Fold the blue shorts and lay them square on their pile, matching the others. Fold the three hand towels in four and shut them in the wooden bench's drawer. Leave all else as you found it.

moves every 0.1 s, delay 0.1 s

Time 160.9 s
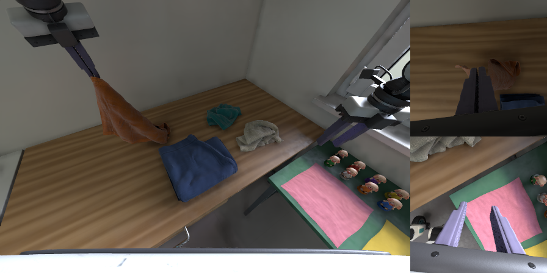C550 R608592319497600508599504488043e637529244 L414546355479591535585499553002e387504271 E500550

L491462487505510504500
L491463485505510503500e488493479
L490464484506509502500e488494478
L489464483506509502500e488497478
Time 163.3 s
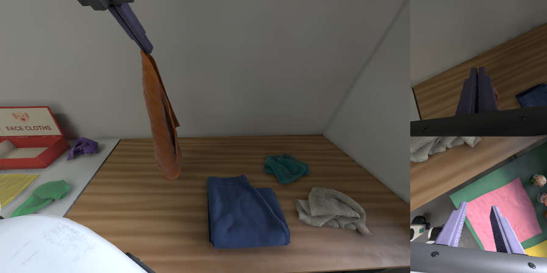C534 R640598243502600508577504436043e624535164 L475508368526576559592500461002e406509312 E533534

hold
hold
hold
hold
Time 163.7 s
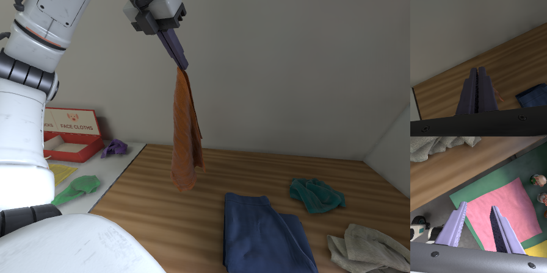C532 R641599232503600508571504430043e618536154 L486509370530576557589500454002e413510319 E538532

hold
hold
hold
hold
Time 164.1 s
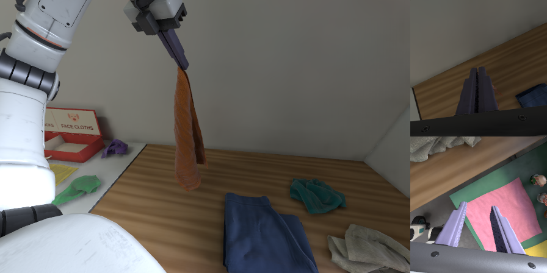C532 R641599232503600508571504430043e618536154 L486509370530576557589500454002e413510319 E538532

hold
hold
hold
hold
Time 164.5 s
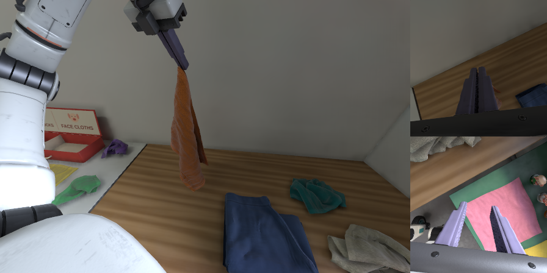C532 R641599232503600508571504430043e618536154 L486509370530576557589500454002e413510319 E538532

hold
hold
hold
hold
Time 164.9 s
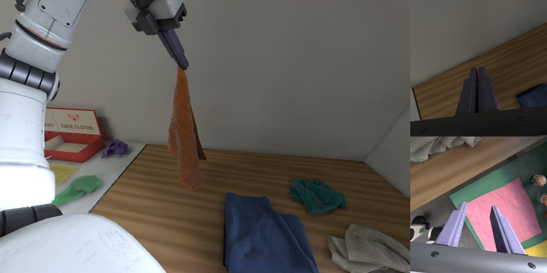C532 R641599232503600508571504430043e618536154 L486509370530576557589500454002e413510319 E538532

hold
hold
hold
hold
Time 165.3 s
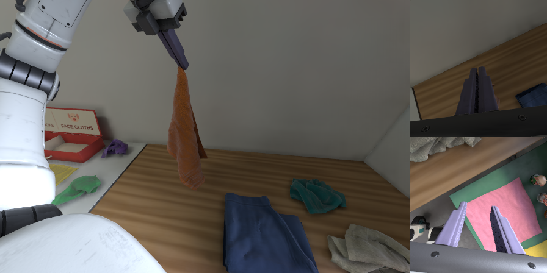C532 R641599232503600508571504430043e618536154 L486509370530576557589500454002e413510319 E538532

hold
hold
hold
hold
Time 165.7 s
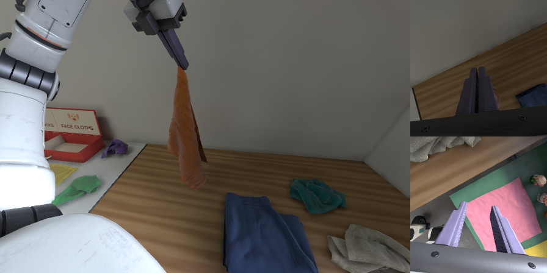C532 R641599232503600508571504430043e618536154 L486509370530576557589500454002e413510319 E538532

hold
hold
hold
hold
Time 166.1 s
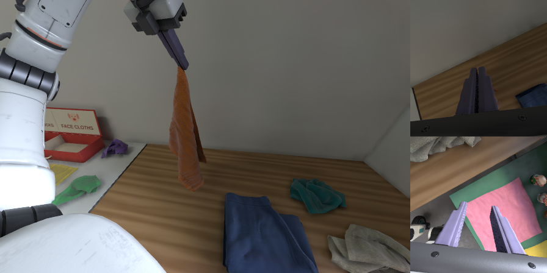C532 R641599232503600508571504430043e618536154 L486509370530576557589500454002e413510319 E538532

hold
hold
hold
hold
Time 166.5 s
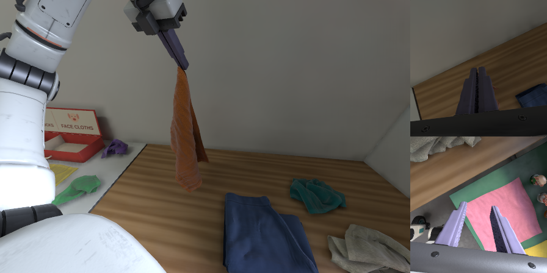C532 R641599232503600508571504430043e618536154 L486509370530576557589500454002e413510319 E538532

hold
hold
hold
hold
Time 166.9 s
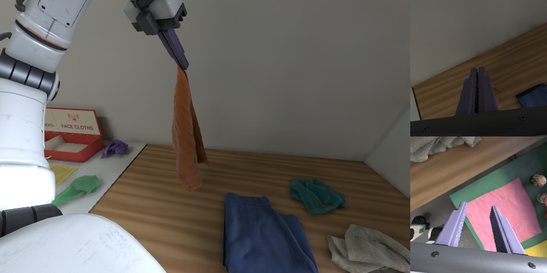C532 R641599232503600508571504430043e618536154 L486509370530576557589500454002e413510319 E538532

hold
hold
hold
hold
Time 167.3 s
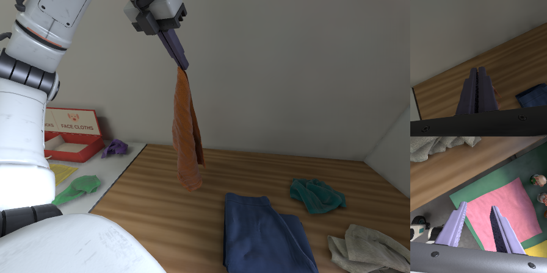C532 R641599232503600508571504430043e618536154 L486509370530576557589500454002e413510319 E538532

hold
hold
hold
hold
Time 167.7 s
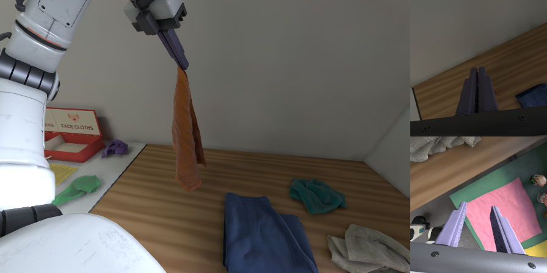C532 R641599232503600508571504430043e618536154 L486509370530576557589500454002e413510319 E538532

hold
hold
L500498499500501500500
L502492496502502499500
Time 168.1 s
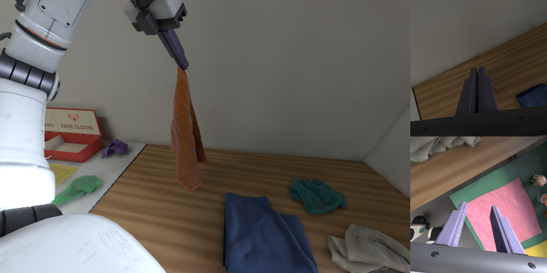C532 R641599232503600508571504430043e618536154 L486509369530576557588500453002e413510319 E538532

L505483493504504498500e498494496
L507474489506506497500
L509469485507507496500
L515471483508508495500
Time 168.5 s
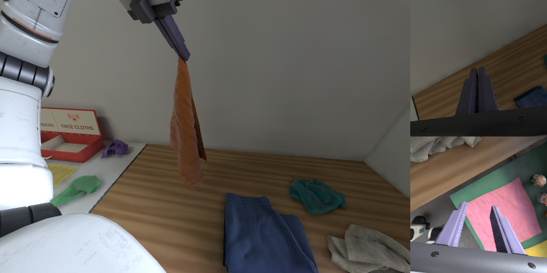C532 R641599232503600508571504430043e618536154 L489499365538570560585500447002e413507317 E538532

L520477481507508495500
L525486479505507497500
L530493478503506498500
L533497478501505499500e511488500
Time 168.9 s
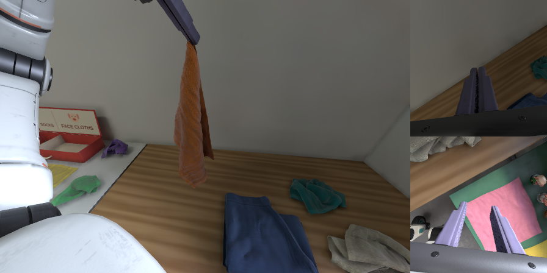C532 R641599232503600508571504430043e618536154 L501492355548563561578500438002e416504317 E538532

L533498479501504499500e512487499
L532498479501504499500e514488500
L532499480501504498500e515489500
L532499480501504498500
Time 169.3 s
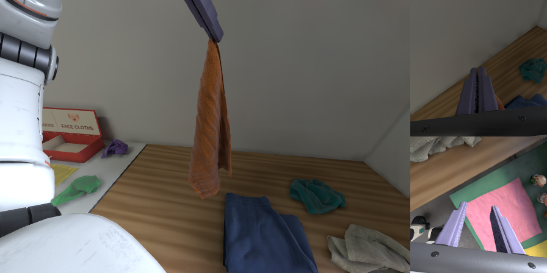C532 R641599232503600508571504430043e618536154 L514491347552561560575500434002e422498317 E538532

L532499480501504499500
L533499480501504499500
L533499481501504499500
L532499480501504499500
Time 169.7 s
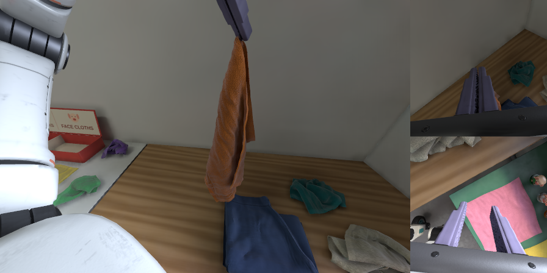C532 R641599232503600508571504430043e618536154 L528491338556560558572500430002e431493317 E538532

L532498480501504499500e520487496
L533498480501504499500
L531498480501504499500
L525499485501503499500
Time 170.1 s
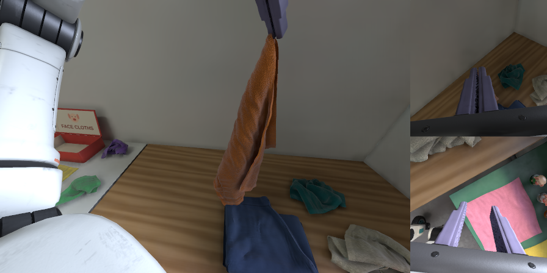C532 R641599232503600508571504430043e618536154 L542490329559558555568501427002e441488315 E538532

L517499490501502499500
L508500495
L502500498500501499500
hold
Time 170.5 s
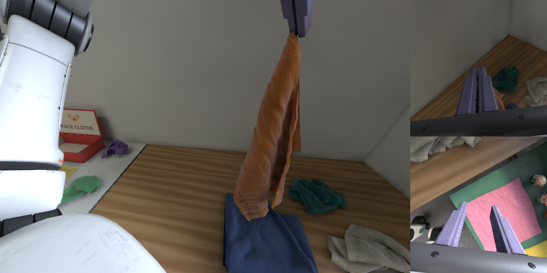C532 R641599232503600508571504430043e618536154 L547490327561557555567500426002e444487315 E538532

hold
hold
hold
B500500499
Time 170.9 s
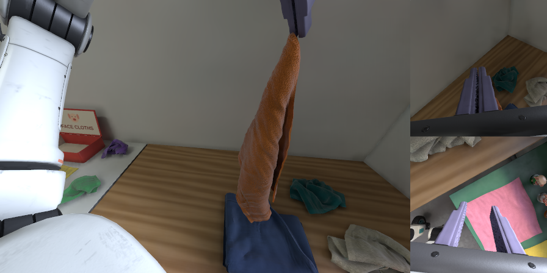C532 R641599232503600508571504430043e618536154 L547490327561557555567500425002e444487315 E538532

B500500498
B500500497
B500500497
B500500496
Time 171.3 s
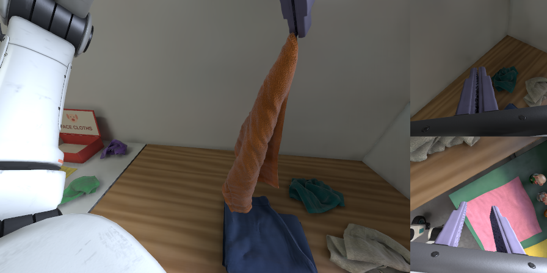C532 R641599232503600508571504430043e618536154 L546490327561557555567500425002e444487315 E538532

B500500496
B500500495
B500500494
B500500494
